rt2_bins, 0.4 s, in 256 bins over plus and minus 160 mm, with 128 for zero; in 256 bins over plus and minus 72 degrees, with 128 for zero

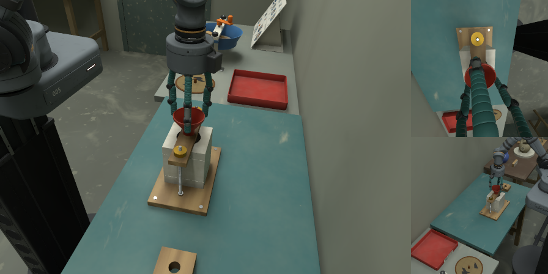R 428 91 215, 0 0 -100, -71 -71 0, 76. Base. Camera 612 -463 628, -19 75 -63, 96 28 5

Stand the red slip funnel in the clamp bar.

0 128 128 127 128 128 128 68 128 128 128
